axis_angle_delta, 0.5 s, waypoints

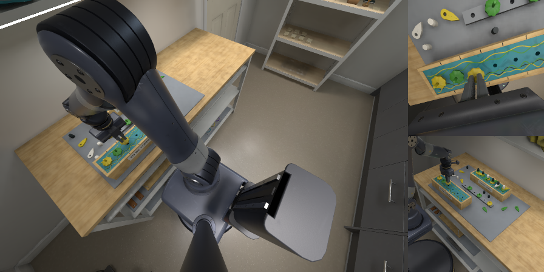R 437 83 131, 0 0 -100, 0 -100 0, 7. Base. Camera -22 101 674, 27 -39 -88, -82 -57 0

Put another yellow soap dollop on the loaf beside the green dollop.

position: 0.1 0.0 -1.7; gripper: 0.6
base: 0.0 0.0 0.0
